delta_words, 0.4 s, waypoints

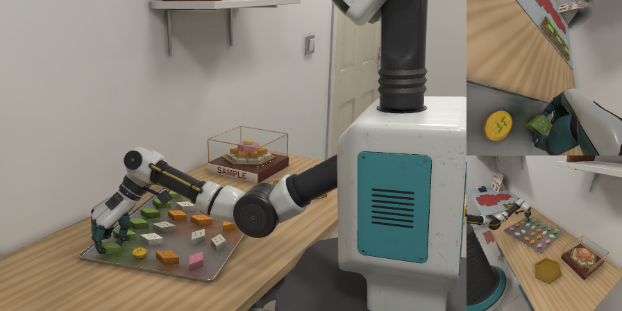R -312 590 1090, -17 97 19, -75 -1 -67, 17, tips 15 25 125, 15 70 126, 6 44 74, -10 41 66, -21 39 60. Base. Camera 610, -1 32 95, 100 2 0

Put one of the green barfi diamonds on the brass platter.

R right 1 up 19 close 16t500507499i501493499m500500497r500500497l501500497 B500500500
